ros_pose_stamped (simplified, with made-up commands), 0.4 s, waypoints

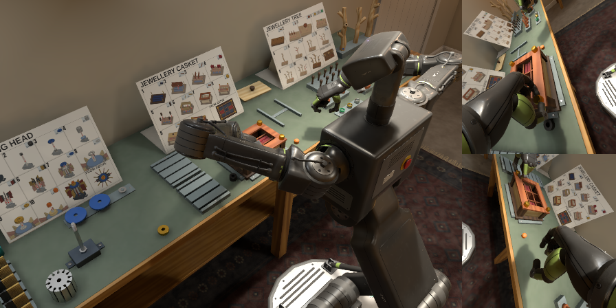R 371 -287 128, 2 0 -100, 66 76 1, 16, tips 17 25 107, 17 69 108, 7 43 74, -10 40 66, -22 39 60. L 417 89 79, 1 2 -100, -26 96 1, 8, tips 20 -31 107, 18 -63 108, 7 -45 63, -10 -42 56, -22 -42 51. Base. Camera -391 886 1125, 56 -50 -67, -67 -74 -1
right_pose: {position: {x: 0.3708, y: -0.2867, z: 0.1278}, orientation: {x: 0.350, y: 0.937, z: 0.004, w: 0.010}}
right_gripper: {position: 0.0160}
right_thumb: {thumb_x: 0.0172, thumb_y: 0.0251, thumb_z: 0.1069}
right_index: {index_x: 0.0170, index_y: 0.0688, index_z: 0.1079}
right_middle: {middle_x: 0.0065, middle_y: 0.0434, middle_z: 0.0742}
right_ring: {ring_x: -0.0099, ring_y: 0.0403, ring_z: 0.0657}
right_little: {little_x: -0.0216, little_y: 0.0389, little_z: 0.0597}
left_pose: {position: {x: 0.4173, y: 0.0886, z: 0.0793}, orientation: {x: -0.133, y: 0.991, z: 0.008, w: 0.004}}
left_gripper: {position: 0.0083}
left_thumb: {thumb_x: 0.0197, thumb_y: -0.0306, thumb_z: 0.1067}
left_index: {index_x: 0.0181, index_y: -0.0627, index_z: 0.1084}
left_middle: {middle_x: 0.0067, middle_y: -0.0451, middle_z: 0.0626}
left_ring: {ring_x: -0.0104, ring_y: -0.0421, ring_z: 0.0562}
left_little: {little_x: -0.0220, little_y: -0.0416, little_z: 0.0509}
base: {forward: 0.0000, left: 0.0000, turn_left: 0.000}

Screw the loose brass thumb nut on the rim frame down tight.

right_pose: {position: {x: 0.3706, y: -0.2869, z: 0.1277}, orientation: {x: 0.350, y: 0.937, z: 0.004, w: 0.009}}
right_gripper: {position: 0.0161}
right_index: {index_x: 0.0166, index_y: 0.0694, index_z: 0.1076}
right_middle: {middle_x: 0.0065, middle_y: 0.0433, middle_z: 0.0737}
right_ring: {ring_x: -0.0100, ring_y: 0.0404, ring_z: 0.0654}
right_little: {little_x: -0.0214, little_y: 0.0388, little_z: 0.0596}
left_pose: {position: {x: 0.4194, y: 0.0889, z: 0.0801}, orientation: {x: 0.032, y: 0.999, z: 0.011, w: 0.002}}
left_gripper: {position: 0.0000}
left_thumb: {thumb_x: 0.0184, thumb_y: -0.0397, thumb_z: 0.1023}
left_index: {index_x: 0.0198, index_y: -0.0523, index_z: 0.1030}
left_middle: {middle_x: 0.0067, middle_y: -0.0443, middle_z: 0.0631}
left_ring: {ring_x: -0.0106, ring_y: -0.0424, ring_z: 0.0560}
left_little: {little_x: -0.0216, little_y: -0.0415, little_z: 0.0507}
base: {forward: 0.0001, left: 0.0000, turn_left: 0.000}
